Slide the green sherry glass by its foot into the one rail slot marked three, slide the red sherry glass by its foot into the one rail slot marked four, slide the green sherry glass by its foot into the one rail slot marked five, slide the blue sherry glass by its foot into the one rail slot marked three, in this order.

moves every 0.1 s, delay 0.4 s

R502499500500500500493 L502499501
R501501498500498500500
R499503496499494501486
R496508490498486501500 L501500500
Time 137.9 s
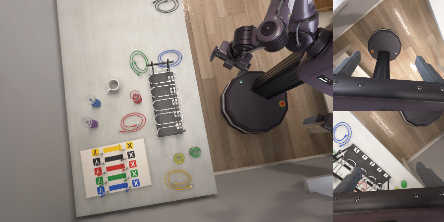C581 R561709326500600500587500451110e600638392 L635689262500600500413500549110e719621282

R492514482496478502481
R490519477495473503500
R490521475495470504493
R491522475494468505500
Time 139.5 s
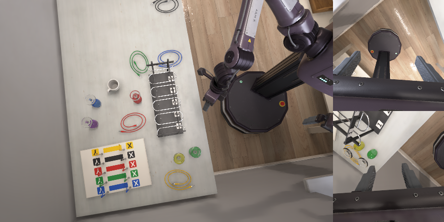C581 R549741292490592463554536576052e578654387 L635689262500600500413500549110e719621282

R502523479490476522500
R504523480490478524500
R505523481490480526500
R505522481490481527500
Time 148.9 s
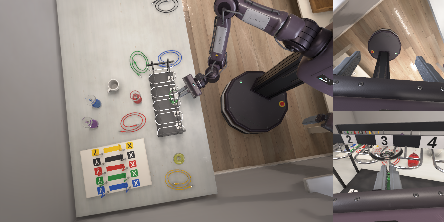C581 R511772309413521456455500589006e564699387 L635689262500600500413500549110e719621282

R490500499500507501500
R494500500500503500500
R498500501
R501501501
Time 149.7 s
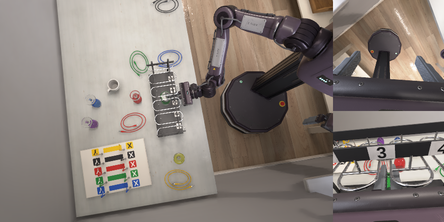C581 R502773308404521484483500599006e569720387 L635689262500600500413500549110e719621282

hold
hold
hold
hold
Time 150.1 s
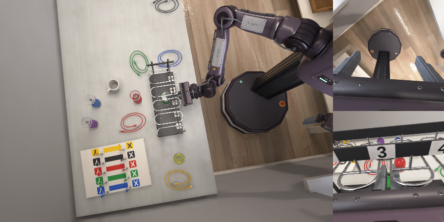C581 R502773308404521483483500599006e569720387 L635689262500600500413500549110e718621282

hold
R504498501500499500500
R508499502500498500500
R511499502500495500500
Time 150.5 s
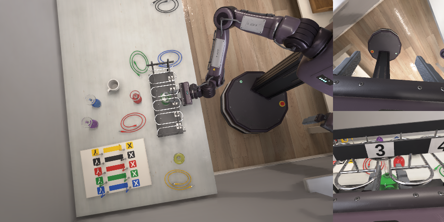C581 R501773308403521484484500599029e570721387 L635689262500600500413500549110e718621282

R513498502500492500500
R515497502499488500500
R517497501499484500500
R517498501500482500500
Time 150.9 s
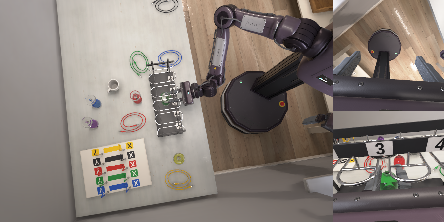C581 R503773308404521482481500598029e569720387 L635689262500600500413500549110e719621282

R518499501500482500500
R518499501500482500500
R518499502500482500500
R517499502500482500500
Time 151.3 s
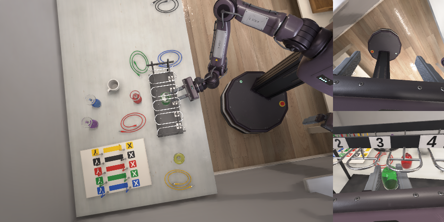C581 R510773309410521463462500592029e566706389 L635689262500600500413500549110e719621282

R517499502500482501500
R517499502500482501500
R517499502500482500500
R519495502500484500500
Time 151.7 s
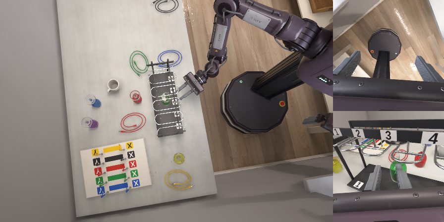C581 R517773310423521439438501578029e563692385 L635689262500600500413500549110e719621282

R523489503500487500500
R521476503500491500500
R515461502500495501500e503462487
R508452501500497501500e511455493
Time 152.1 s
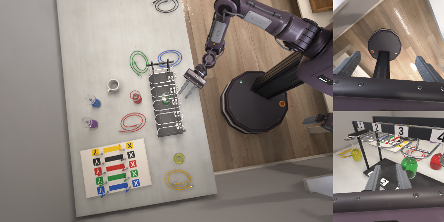C581 R524773311443521421419500559029e562687382 L635689262500600500413500549110e719621282

R502450501500497500500e518453499
R495454500e522458504
R488461499499501500500e521467507
R488471498499503500500e516477503
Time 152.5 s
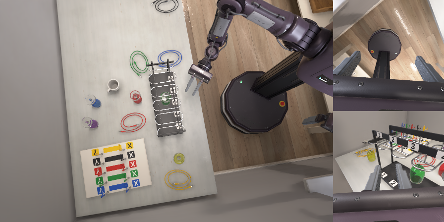C581 R531760312453521415413500549029e562675377 L635689262500600500413500549110e719621282

R493481498500504501500
R498489498
R501495499500501500500
hold
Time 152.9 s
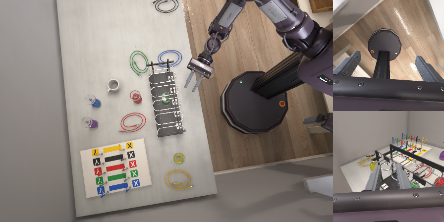C581 R529743311454521414412500547029e571656378 L635689262500600500413500549110e719621282

hold
R501499501 B500498499
B500491497
B499482495
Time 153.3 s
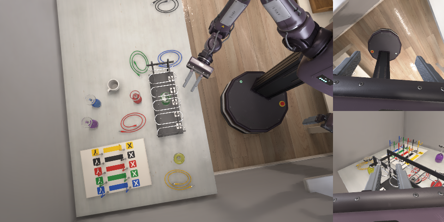C581 R527738311450521416414500551029e574651377 L635689262500600500413500549110e718621282

B499473492
B499465489
B498459486
B498454485
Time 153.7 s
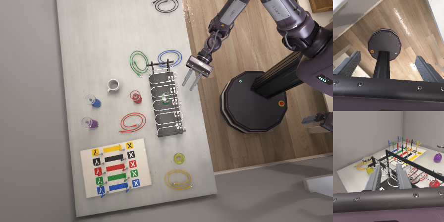C581 R525737312450521416414500551029e573651378 L633689263500600501413500550110e717621283

B498450484
B498449484
B498449484
B498451484
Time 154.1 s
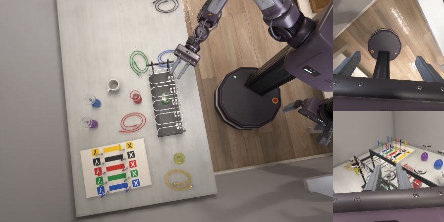C581 R509738328447521418416500554029e562651390 L616689274500600500415500553110e703621290

B498455485
B498460487
B499467490
B499475492
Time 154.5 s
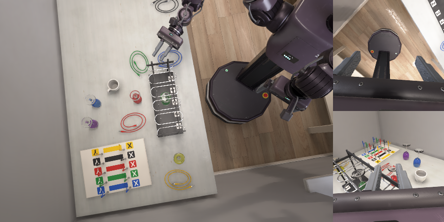C581 R490738349443521421419500559029e546651408 L593689290500600500418500557110e681621301

B499483494
hold
hold
hold
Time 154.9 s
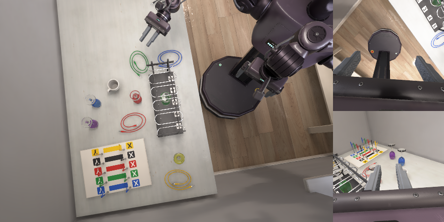C581 R477738364440521423421500561029e534651423 L579689302500600500420500560110e665621311

hold
hold
hold
hold
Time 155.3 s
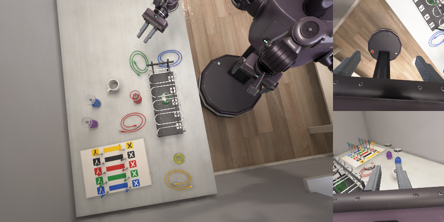C581 R474738368439521423422500562029e531651427 L575689305500600500421500561110e661621314

hold
hold
hold
R499502498500498500516
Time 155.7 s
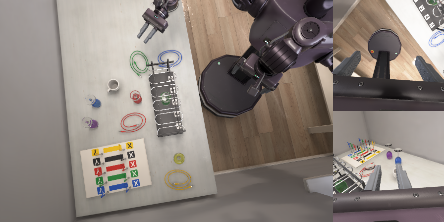C581 R474738368439521423422500562029e531651427 L575689305500600500421500561110e661621314

R496507495500496500500
R491513491500492500500
R488518486500488500500
R486523482500486500500
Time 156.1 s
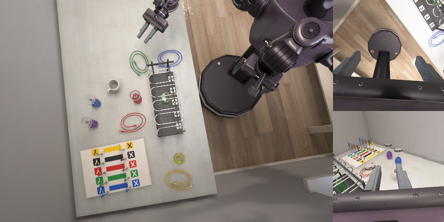C581 R474738368439521423422500562029e531651427 L575689305500600500421500561110e661621314

R485524480500485500500
R486525479500484500500
R487525478500484500500
R490526477501484500500
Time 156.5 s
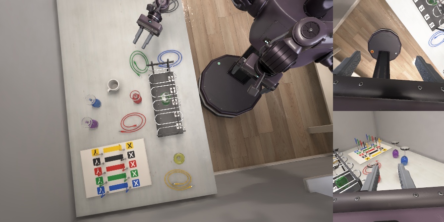C581 R470744364449521417415500552037e527658430 L575689305500600500421500561110e661621314

R493525476501485501500
R495526475501485501500
R497526473501485500500
R500525472500486500500
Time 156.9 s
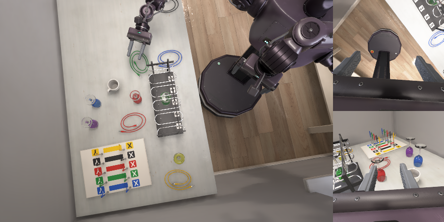C581 R463757353474521406404501527045e521677434 L575689305500600500421500561110e661621314

R504525471500486500500
R507523472501487499500
R506518474501490499500
R505512481501494500500
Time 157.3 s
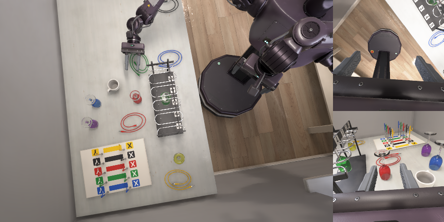C581 R460769341496521402400500504045e522704438 L575689305500600500421500561110e661621314

R504505488501496501500
R503501496
hold
hold
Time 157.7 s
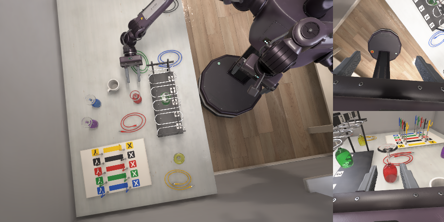C581 R462779329514520403401501486045e520720427 L575689305500600500421500561110e661621314

hold
R502501495
R503503488
R504506479
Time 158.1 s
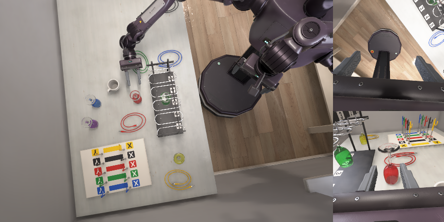C581 R462780327516521404401500484045e519721423 L575689305500600500421500561110e661621314

R505509472
R505509472
R504507477
R504504485
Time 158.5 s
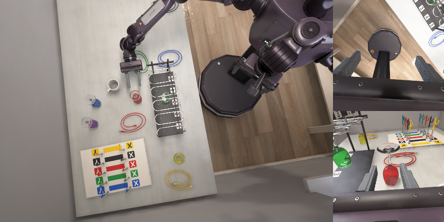C581 R462781324516521404401500484045e518722421 L575689305500600500421500561110e661621314

R503502492
R503501497
R502499499
hold
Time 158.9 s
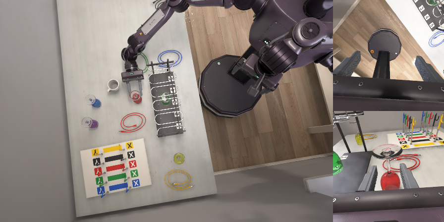C581 R464785313516521404401500483045e517726413 L575689305500600500421500561110e661621314

R501498500500500500460
R501499501500500500460
R502499501500500500460
hold
R502498500500500500460
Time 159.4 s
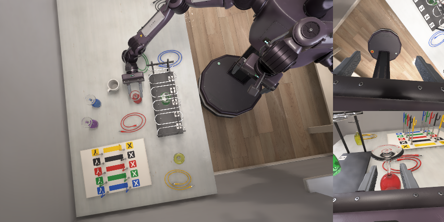C581 R464786310516521404401500484045e517727411 L575689305500600500421500561110e661621314

hold
hold
hold
hold
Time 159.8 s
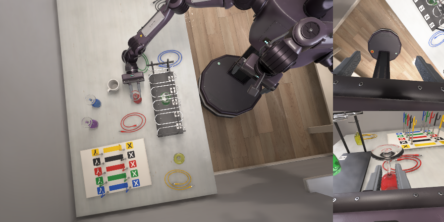C581 R464786310516521404401500484019e517727411 L575689305500600500421500561110e661621314

hold
hold
hold
R502498501
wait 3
R502494501
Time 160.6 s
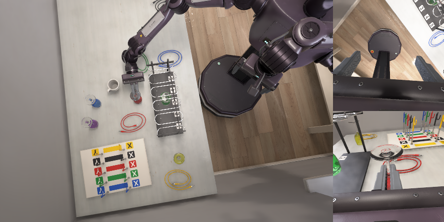C581 R464786310516521404401500484006e517727411 L575689305500600500421500561110e661621314

R501488501500499500500
R499479502500498500500
R498470503
R495460506500501500500
R493453508499503500500
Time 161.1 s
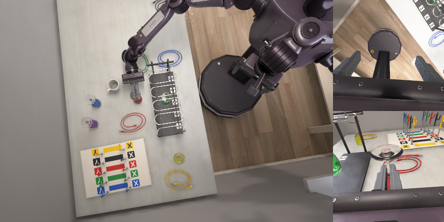C581 R464785310516521404401500484006e517727411 L575689305500600500421500561110e661621314

R495449510499506500500
R499449511500508500500
R504451512500511501500
R507452513500513501500
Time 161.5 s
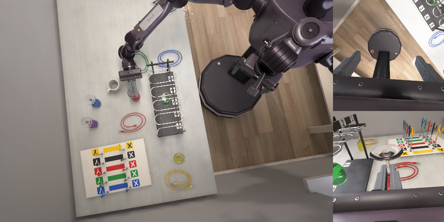C581 R462773312517521404401501483006e516720417 L575689305500600500421500561110e661621314

R511453512499514500500
R513455511499514500500
R514457512499515500500
R513457512499515500500
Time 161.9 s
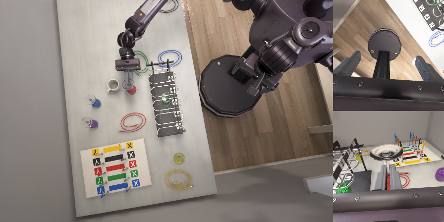C581 R461751316504522402400500496006e519708431 L575689305500600500421500561110e661621314

R512462511500513500500
R510469510500510500500
R507480507500507500500
R504488504500504501500
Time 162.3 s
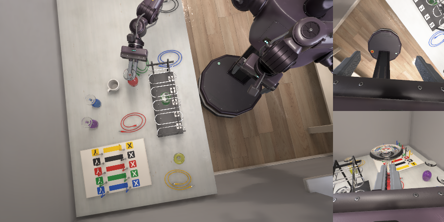C581 R465732322482521404402500518006e524682440 L575689305500600500421500561110e661621314

R502494502500502500500
hold
hold
R503499500500500501500
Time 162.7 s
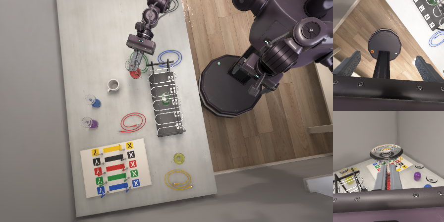C581 R469718326467521408406500534006e532667443 L576689305500600500421500561110e661621314

hold
hold
hold
B500506498
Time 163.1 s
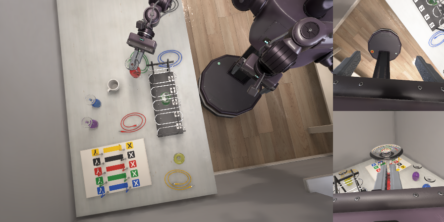C581 R469717326465521409407501536006e533666444 L575689305500600500421500561110e661621314

B499518494
B498531489
R507495497 B498541485
B498550482
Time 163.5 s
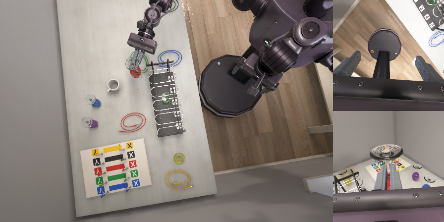C581 R469717326465521409407500536006e534666444 L575689305500600500421500561110e661621314

B497557480
B497561478
B497562478
B498561478
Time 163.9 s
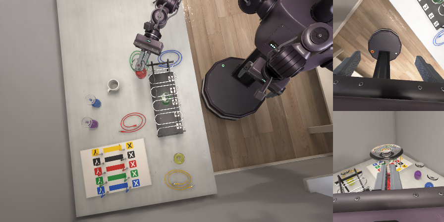C581 R477717325462521410408500539006e546665440 L583689300501600500423500563110e670621306

B498557480
B498551482
B498542485
B498532488
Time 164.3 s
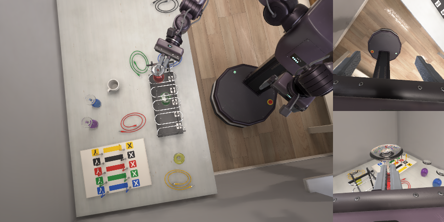C581 R497717320456521413411500545006e572666431 L600689288500600500427500568110e686621289

B499520493
hold
hold
hold
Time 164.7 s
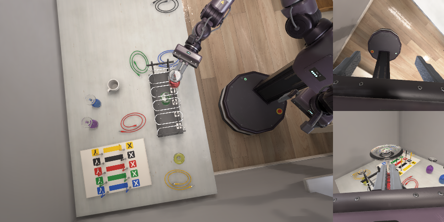C581 R513717314451521415413500550006e593666421 L614689277500600500431500572110e699621273

hold
hold
hold
hold
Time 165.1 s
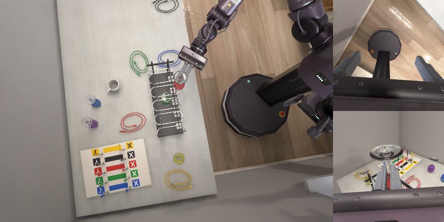C581 R516717313450521416414500551006e598666418 L617689274500600500432500573110e702621269

hold
hold
hold
R505502501
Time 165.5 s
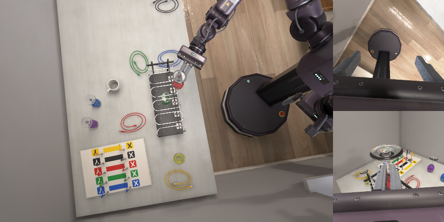C581 R516717313450521416414500551006e598665418 L617689275500600500432500573110e702621269

R509506503500501500500
R514512506500502500500
R519519509500503501500
R523530513500504501500
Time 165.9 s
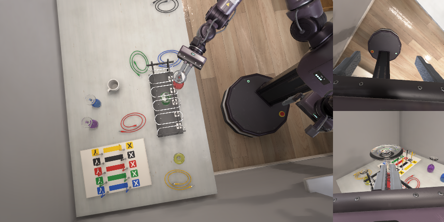C581 R515717313450521416414500551006e598666418 L616689275500600500432500573110e702621269

R524539515500506500500
R518545514500508500500
R510548512500510500500
R503548511499513500500
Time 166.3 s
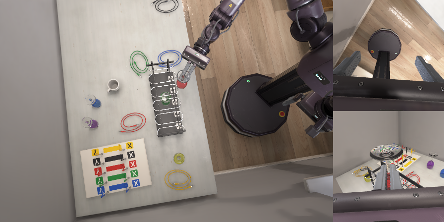C581 R521723316448521417415500553006e599664419 L617689275500600500432500573110e702621269

R500547510500515500500
R498546509500516500500
R497544508500516500500
R496537507500514500500
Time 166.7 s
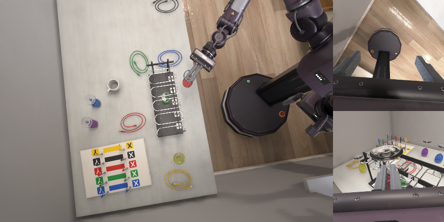C581 R528743322438521424422500563006e595671418 L617689275500600500432500573110e702621269

R494527505500512501500
R495515503500509500500
R497505501500506500500
R499500500
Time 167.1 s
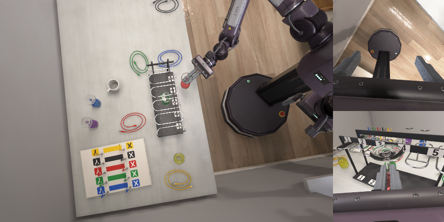C581 R526764326422521441439500579006e587692417 L616689275500600500432500573110e702621269

hold
hold
R499499500500502500500
R496499499500505500500
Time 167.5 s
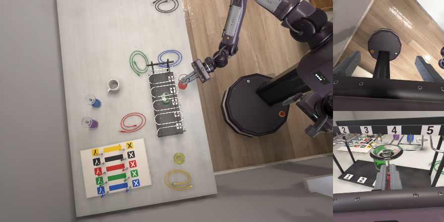C581 R524772328415521452451500587006e585704414 L616689275500600500432500573110e702621269

R493498497500510500500
R490498497500514500500
R488498498500515501500
R487499498500515501500
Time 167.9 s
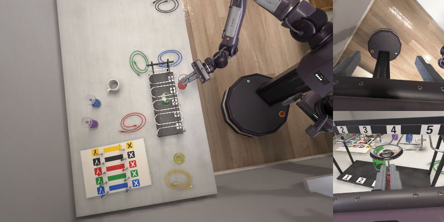C581 R523772328414521454452500588006e585705414 L616689275500600500432500573110e702621269

R484499498500513500500
R480498497500510500500
R477499497500505500500
R476500496
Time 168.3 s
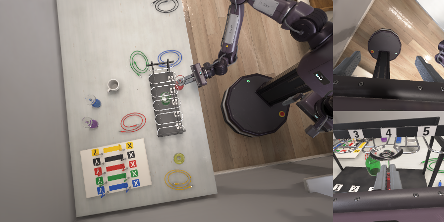C581 R518772327407521470469500595006e584714410 L616689275500600500432500573110e702621269

R478500497
R482500497
R488500498
R493500498
